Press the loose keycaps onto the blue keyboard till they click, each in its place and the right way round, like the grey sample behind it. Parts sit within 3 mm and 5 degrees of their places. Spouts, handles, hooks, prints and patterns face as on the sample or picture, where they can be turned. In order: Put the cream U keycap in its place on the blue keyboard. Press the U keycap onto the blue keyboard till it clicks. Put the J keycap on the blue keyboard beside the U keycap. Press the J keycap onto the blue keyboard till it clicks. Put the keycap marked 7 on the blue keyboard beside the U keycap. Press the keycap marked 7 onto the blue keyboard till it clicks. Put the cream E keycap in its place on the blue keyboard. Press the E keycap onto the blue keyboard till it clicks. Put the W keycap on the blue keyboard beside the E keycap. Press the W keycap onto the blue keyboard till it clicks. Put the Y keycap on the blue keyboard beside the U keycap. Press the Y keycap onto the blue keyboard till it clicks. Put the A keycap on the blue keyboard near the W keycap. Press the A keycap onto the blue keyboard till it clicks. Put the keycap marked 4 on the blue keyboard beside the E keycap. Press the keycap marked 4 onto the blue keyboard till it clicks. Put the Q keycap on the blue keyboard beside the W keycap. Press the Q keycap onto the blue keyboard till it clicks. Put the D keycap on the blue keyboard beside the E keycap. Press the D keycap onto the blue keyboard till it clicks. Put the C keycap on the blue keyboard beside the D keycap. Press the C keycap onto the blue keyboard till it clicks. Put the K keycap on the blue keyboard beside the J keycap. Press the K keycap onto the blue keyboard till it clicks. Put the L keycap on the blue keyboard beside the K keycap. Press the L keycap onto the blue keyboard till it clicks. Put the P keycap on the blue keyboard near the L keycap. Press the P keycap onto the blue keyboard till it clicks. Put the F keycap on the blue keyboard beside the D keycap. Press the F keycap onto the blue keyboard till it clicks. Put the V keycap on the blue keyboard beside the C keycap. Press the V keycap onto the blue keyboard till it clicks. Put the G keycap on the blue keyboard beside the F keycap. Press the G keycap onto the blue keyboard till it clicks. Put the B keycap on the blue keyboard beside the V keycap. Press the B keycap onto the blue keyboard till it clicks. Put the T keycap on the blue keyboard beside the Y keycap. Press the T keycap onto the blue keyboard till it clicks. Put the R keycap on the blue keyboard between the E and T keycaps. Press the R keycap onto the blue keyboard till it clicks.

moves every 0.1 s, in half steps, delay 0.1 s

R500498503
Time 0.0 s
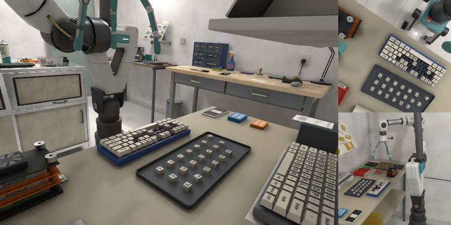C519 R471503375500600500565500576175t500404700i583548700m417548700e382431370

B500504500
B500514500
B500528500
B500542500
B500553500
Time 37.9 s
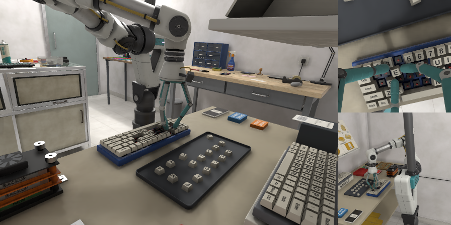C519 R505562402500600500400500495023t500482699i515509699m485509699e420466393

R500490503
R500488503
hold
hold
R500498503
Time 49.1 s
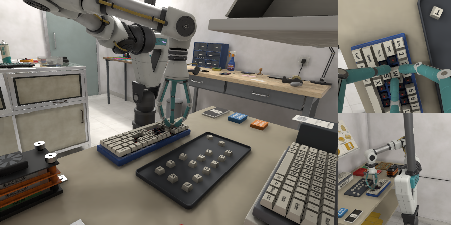C519 R507562406500600500505500400016t500485699i512507700m488507700e422470390

Rt500499500i501500500m499500500
Rt500498500i501501500m499501500
Rt500497500i502502500m498501500
Ri503502500m497502500
hold
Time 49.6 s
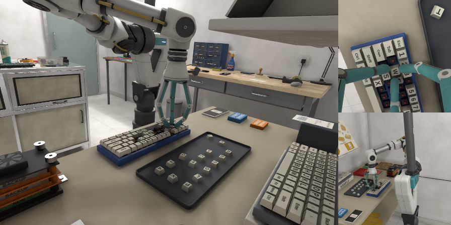C519 R507562406500600500505500400020t500483699i514508700m486508700e422470390

hold
R500496503
R500492503
R500488503
hold
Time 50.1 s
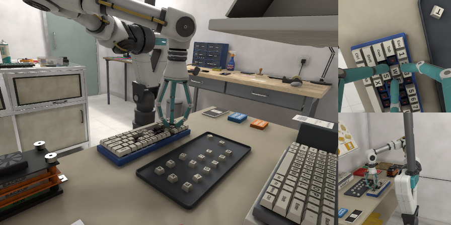C519 R507561405500600500505500400024t500482699i516509700m484509700e422470390

hold
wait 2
R501498501t500505500i495497500m505497500
R503498500
Rt500505500i495497500m505497500
R501500501t500505500i495497500m505497500
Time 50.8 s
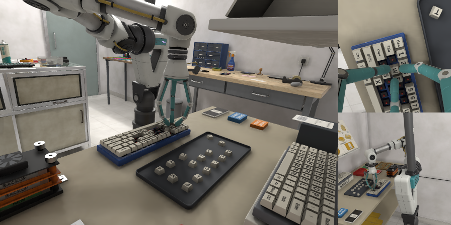C519 R508561405500600500505500400013t500487699i511507700m489507700e423470390

Rt500505500i495497500m505497500
R499502501t500505500i495497500m505497500
R500504503t500505500i495497500m505497500
R500508503t500505500i495497500m504497500
R500514503t500502500i497498499m503498499
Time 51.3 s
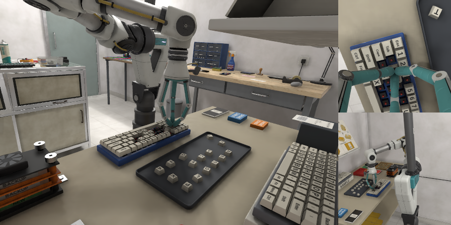C519 R508562405500600500505500400000t500494700i505503700m495503700e423470390

R500520503t500502499i496498498m504498498
R499528501t500503499e497522494
R499534501e497522494
R499534501
hold
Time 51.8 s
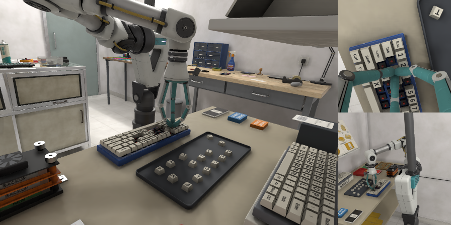C519 R508563405500600500505500400000t500495699i505504699m495504699e423471390

hold
hold
R497510500
R499490499
R503484494t500498500i500499500m501499500
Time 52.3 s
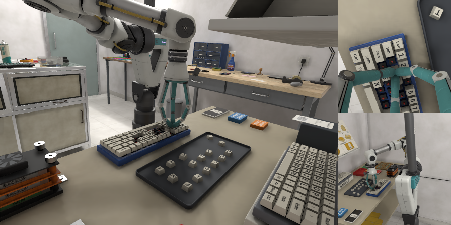C519 R508562405500600500505500400000t500495699i505504699m495504699e423471390

R512480489500498500500t500491500i506503500m494503500
R531478472500496500500t500488500i510506500m490506500
R553480452500492500500t500489500i510505500m490506500
R573490431500490500500i506503500m494503500
R585502418499488499500e573496488
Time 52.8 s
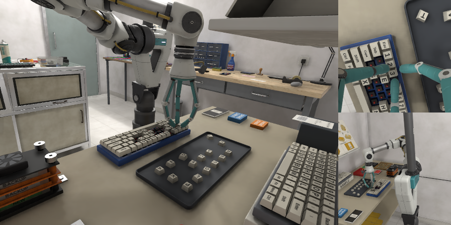C519 R515559397499600501508501400024t500481699i516509699m484509699e429467389

R589516414499486499500
R588524415499486499500
R576528426499488499500e582498496
R561526439499490499500e569496499
R539520462499492499500
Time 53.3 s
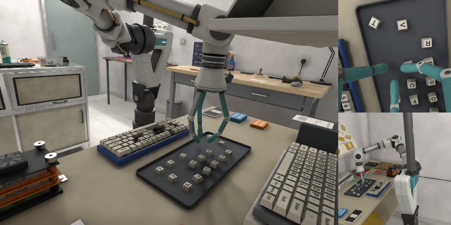C519 R532564380499600501517501401025t500481699i516509699m484509699e447467388

R521512481499494499500
hold
hold
hold
hold
R497506506
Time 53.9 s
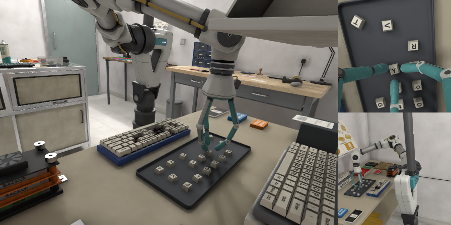C519 R535566377500600501520501402025t500481699i516509699m484509699e450467387

R497516508
R497520508
R500516506t500502500i498499500m502499500
Rt500504500i496498500m504498500
R500502503t500504500
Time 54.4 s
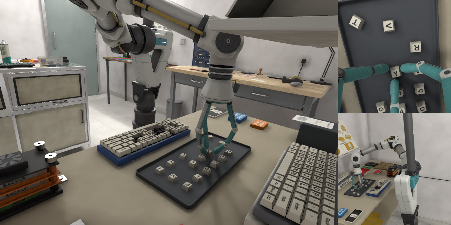C519 R534569378500600501520501402021t500483699i514508699m486508699e450468387

Rt500504500i496498500m504498500
Rt500504500i496498500m504498500
Rt500499500i500500501m500499500
Rt500500499i499499499m501499499
R500494503
R500486503t500501500
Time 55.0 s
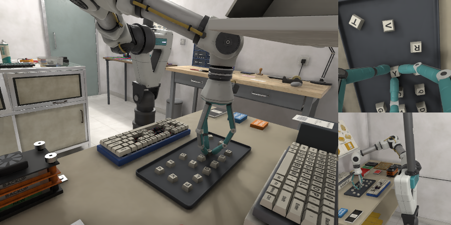C519 R534570378500600501520501402016t500485699i512507699m488507699e450468387

R498470504
R496456504500502500500
R491448505500512500500
R485448508500524500500
R471458513499540501500
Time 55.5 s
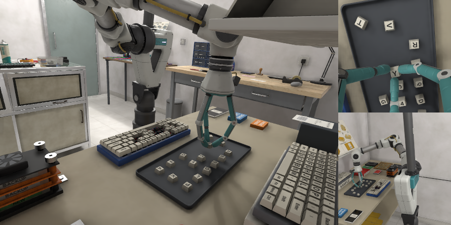C519 R533562378500600501514501401016t500485699i512507699m488507699e448464388

R458470516499556501500i499500500e455494503
R445482520500570500500
R435492524500580500500
R428496525500584500500
R425498527500584500500
